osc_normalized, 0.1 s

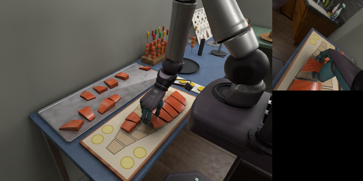R 298 116 49, 0 0 -100, 11 99 0, 34, tips 15 21 125, 24 70 125, 6 70 125, -10 41 61, -22 40 55. Base. Camera 21 580 571, 51 -64 -57, -77 -63 2

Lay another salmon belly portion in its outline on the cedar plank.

[0.002, 0.000, -0.029, 0.000, 0.000, 0.000, 0.59, 0.000, 0.000, 0.000, 0.000, 0.000, 0.000, 0.000, 0.000, 0.000, 0.000, 0.000, 0.000, 0.000, 0.000, 0.000, 0.000, 0.000, 0.000]
